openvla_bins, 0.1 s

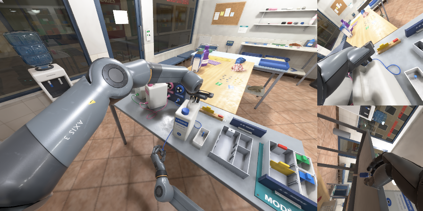R 21 291 689, 45 -37 81, -79 -60 16, 23, tips 18 28 124, 26 69 124, 6 65 124, -13 40 67. L 216 -4 648, 0 77 64, -51 55 -66, 0, tips 58 -90 67, 27 -87 124, 6 -88 124, -16 -89 121. Base. Camera 1476, 0 -77 -63

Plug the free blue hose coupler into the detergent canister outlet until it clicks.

128 128 128 128 128 128 60 128 128 128 128 128 128 128 128 128 128 128 128 128 128 128 128 128 128 0 128 128 128 128 128 128 128 128 128 128 128 128 128 128 128
